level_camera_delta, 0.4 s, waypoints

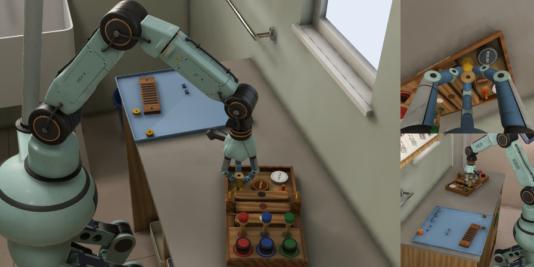R 109 1114 1240, 2 100 0, 86 -1 51, 20, tips 0 -17 146, 17 10 146, -15 9 146. Base. Camera 1189, 0 61 79, 100 0 0

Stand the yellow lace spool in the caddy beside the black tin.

R500508500500500500485t500507497i489494495m509495495 B500500500
